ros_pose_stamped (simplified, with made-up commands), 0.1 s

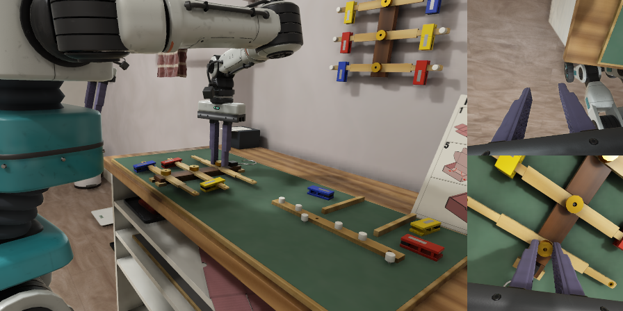R 495 -76 48, 0 0 -100, -16 99 0, 23. L 377 407 140, -25 -1 -97, 5 -100 0, 45. Base. Camera -180 -663 279, 76 61 -23, 63 -78 4
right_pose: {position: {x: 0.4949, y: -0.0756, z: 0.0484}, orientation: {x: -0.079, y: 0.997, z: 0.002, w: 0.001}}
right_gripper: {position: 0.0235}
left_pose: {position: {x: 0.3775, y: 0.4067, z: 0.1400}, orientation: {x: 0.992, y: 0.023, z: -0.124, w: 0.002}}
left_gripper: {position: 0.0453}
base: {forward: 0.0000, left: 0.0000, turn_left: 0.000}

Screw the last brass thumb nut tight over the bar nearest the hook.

right_pose: {position: {x: 0.4949, y: -0.0755, z: 0.0474}, orientation: {x: 0.158, y: 0.987, z: 0.001, w: 0.001}}
right_gripper: {position: 0.0003}
left_pose: {position: {x: 0.3776, y: 0.4064, z: 0.1401}, orientation: {x: 0.992, y: 0.023, z: -0.123, w: 0.002}}
base: {forward: 0.0002, left: 0.0000, turn_left: 0.000}
